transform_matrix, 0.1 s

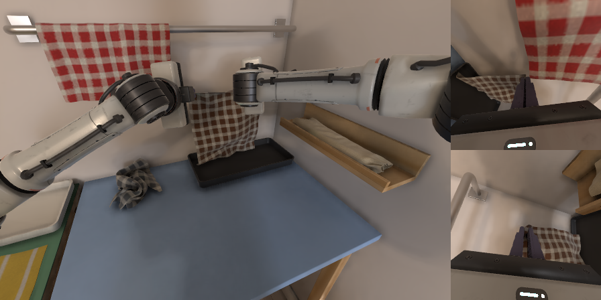R 793 -97 266, 95 -20 -23, -26 -10 -96, 11. L 714 98 266, 96 -11 -24, 26 11 96, 2. Base. Head 0 32. Camera 160 0 427, 85 0 -53, 0 -100 0
right matrix: -0.167 -0.256 0.952 0.793 -0.975 -0.102 -0.198 -0.097 0.147 -0.961 -0.232 0.266; gripper: 0.011
left matrix: 0.084 0.256 0.963 0.714 0.988 0.106 -0.115 0.098 -0.132 0.961 -0.244 0.266; gripper: 0.002
base: 0.000 0.000 0.000
head: 0.000 0.559

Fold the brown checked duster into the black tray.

right matrix: -0.163 -0.281 0.946 0.785 -0.974 -0.110 -0.200 -0.101 0.160 -0.953 -0.255 0.258; gripper: 0.005
left matrix: 0.081 0.281 0.956 0.705 0.987 0.115 -0.117 0.094 -0.142 0.953 -0.268 0.259; gripper: 0.000
head: 0.000 0.560
